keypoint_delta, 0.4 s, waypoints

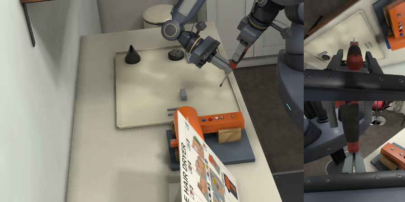R 173 884 1391, 77 43 -47, -53 2 -85, 5. L 205 816 1370, -36 90 23, -54 0 -84, 52. Base. Camera 1810, -5 58 81, 100 9 0

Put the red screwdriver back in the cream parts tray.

R495496509496500496502500504 L518455484499499500499499500
